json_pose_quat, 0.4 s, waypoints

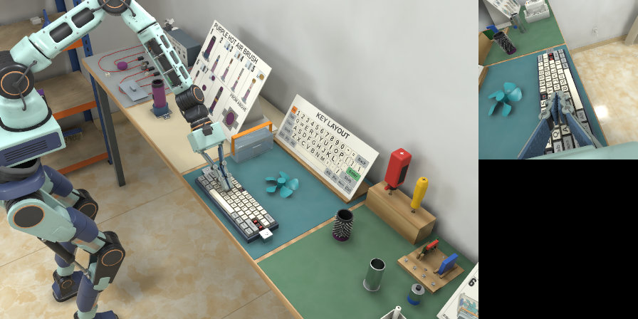R 462 -432 834, 0 -70 -71, -100 0 0, 2. Base. Camera -103 -1329 1838, 43 63 -65, 83 -56 0
{"arm": {"position": [0.462, -0.432, 0.834], "rotation": [0.268, 0.653, -0.655, 0.268], "gripper": 0.002}, "base": [0.000, 0.000, 0.000]}

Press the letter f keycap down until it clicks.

{"arm": {"position": [0.462, -0.431, 0.820], "rotation": [0.266, 0.657, -0.653, 0.268], "gripper": 0.000}}
